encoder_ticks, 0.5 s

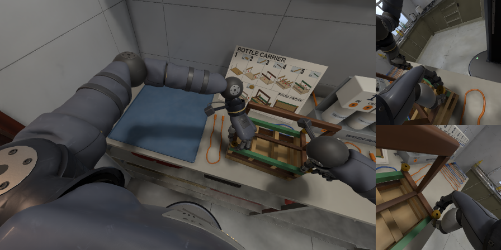R joints 56 55 -73 125 37 -113 123, 442 -291 136, 0 0 -100, 47 -88 0, 19, tips 15 29 124, 24 64 126, 6 62 125, -10 43 56, -22 42 51. L joints 82 22 -98 91 116 -58 -65, 434 -28 137, 0 0 -100, 53 85 0, 19, tips 15 -28 124, 24 -63 125, 6 -63 125, -10 -43 56, -22 -41 51. Torso joints 744. Base. Head 25 55. Camera 115 30 644, 52 24 -82, 42 -91 0
2681,2672,1214,3472,2468,758,3442,19,15,29,124,24,64,126,6,62,125,-10,43,56,-22,42,51,2976,2301,930,3081,3363,1383,1310,19,15,-28,124,24,-63,125,6,-63,125,-10,-43,56,-22,-41,51,744,0,0,2048,2327,2675

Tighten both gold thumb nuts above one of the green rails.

2701,2811,1159,3547,2408,1044,3147,29,14,24,124,24,70,126,6,68,125,-10,43,56,-21,41,51,3140,2326,711,3240,3205,1720,1828,29,15,-24,124,24,-68,125,6,-68,125,-10,-43,58,-21,-39,53,743,0,0,2048,2329,2673
